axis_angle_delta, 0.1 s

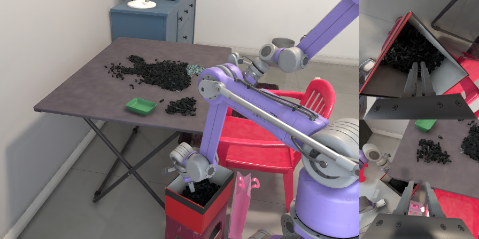R 507 -46 737, 34 49 -80, 81 -58 -1, 30. L 439 150 409, 13 -32 -94, 90 -36 25, 9. Camera -298 734 1328, 70 -48 -53, -55 -83 3

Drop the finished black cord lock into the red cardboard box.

right position: 0.0 0.0 0.0
left position: 0.0 -0.2 -1.7; rotation: 0.94 0.34 0.01 0.1; gripper: 0.0
